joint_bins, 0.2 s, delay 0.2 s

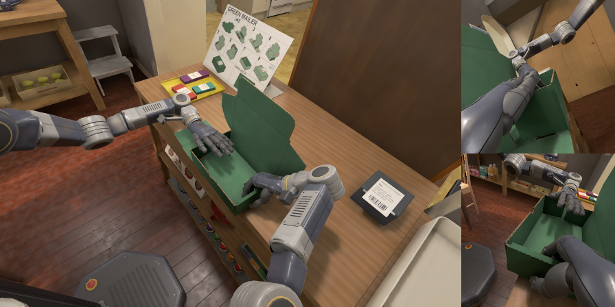R joints 23 73 -74 39 112 -96 -67, 529 -128 886, -40 4 -92, 1 100 4, 8, tips 13 36 124, 20 60 126, 4 58 124, -12 59 121, -28 62 109. L joints 31 47 -47 50 111 -88 -80, 525 81 877, -15 -66 -74, -14 75 -64, 29, tips 55 -104 74, 27 -141 100, 4 -153 102, -17 -145 98, -40 -123 85. Torso joints 546. Base. Camera 262 -302 1485, 44 46 -77, 78 -62 7

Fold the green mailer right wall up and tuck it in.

125 127 128 120 129 125 126 0 128 129 128 128 128 128 128 128 128 128 128 128 128 128 128 128 128 128 127 128 128 128 83 129 128 128 128 128 128 128 128 128 128 128 128 128 128 128 128 128 128 128
